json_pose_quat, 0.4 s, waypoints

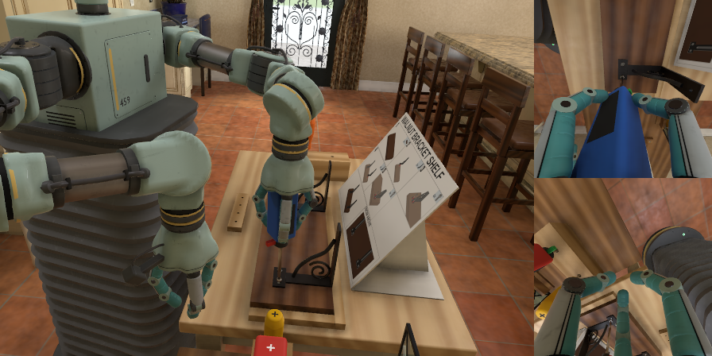R 396 -344 127, 0 0 -100, -67 74 0, 24, tips 0 -20 146, 17 10 146, -18 10 146. L 500 -163 172, 0 1 -100, 72 70 1, 39, tips 0 23 145, 28 -16 145, -23 -15 145. Base. Camera 623 -743 589, -24 85 -47, 96 29 4
{"right": {"position": [0.396, -0.344, 0.127], "rotation": [0.001, -0.360, 0.933, -0.001], "gripper": 0.024, "thumb": [0.000, -0.020, 0.146], "index": [0.017, 0.010, 0.146], "middle": [-0.018, 0.010, 0.146]}, "left": {"position": [0.500, -0.163, 0.172], "rotation": [0.000, 0.390, 0.921, 0.003], "gripper": 0.039, "thumb": [0.000, 0.023, 0.145], "index": [0.028, -0.016, 0.145], "middle": [-0.023, -0.015, 0.145]}, "base": [0.000, 0.000, 0.000]}

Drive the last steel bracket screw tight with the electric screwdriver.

{"right": {"position": [0.397, -0.344, 0.127]}, "left": {"position": [0.501, -0.162, 0.163], "rotation": [0.000, 0.390, 0.921, 0.005], "gripper": 0.024, "thumb": [0.002, 0.005, 0.136], "index": [-0.017, 0.001, 0.115], "middle": [0.015, -0.004, 0.122]}}
